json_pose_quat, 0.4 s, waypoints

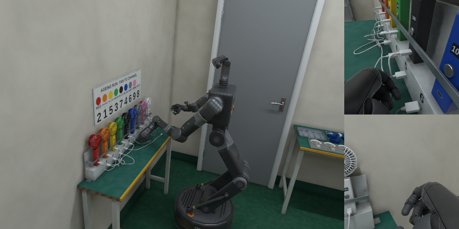R 445 -251 160, 67 33 -67, 67 -66 34, 9, tips 17 30 106, 18 64 108, 6 43 74, -10 40 66, -21 39 59. L 594 160 41, 59 0 -81, 0 -100 0, 12, tips 17 -27 106, 17 -66 108, 6 -43 74, -10 -41 66, -21 -39 59. Base. Camera -188 1802 1023, 27 -88 -38, -95 -32 7
{"right": {"position": [0.445, -0.251, 0.160], "rotation": [0.002, 0.815, 0.410, 0.409], "gripper": 0.009, "thumb": [0.017, 0.030, 0.106], "index": [0.018, 0.064, 0.108], "middle": [0.006, 0.043, 0.074], "ring": [-0.010, 0.040, 0.066], "little": [-0.021, 0.039, 0.059]}, "left": {"position": [0.594, 0.160, 0.041], "rotation": [0.001, -0.950, 0.001, -0.311], "gripper": 0.012, "thumb": [0.017, -0.027, 0.106], "index": [0.017, -0.066, 0.108], "middle": [0.006, -0.043, 0.074], "ring": [-0.010, -0.041, 0.066], "little": [-0.021, -0.039, 0.059]}, "base": [0.000, 0.000, 0.000]}

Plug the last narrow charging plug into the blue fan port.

{"right": {"position": [0.445, -0.250, 0.160], "rotation": [0.003, 0.815, 0.410, 0.409], "thumb": [0.018, 0.030, 0.106], "index": [0.017, 0.064, 0.108], "ring": [-0.010, 0.041, 0.066], "little": [-0.021, 0.039, 0.058]}, "left": {"position": [0.609, 0.162, 0.022], "rotation": [0.005, -0.949, -0.011, -0.314], "middle": [0.007, -0.043, 0.074], "ring": [-0.010, -0.041, 0.067], "little": [-0.022, -0.039, 0.059]}}
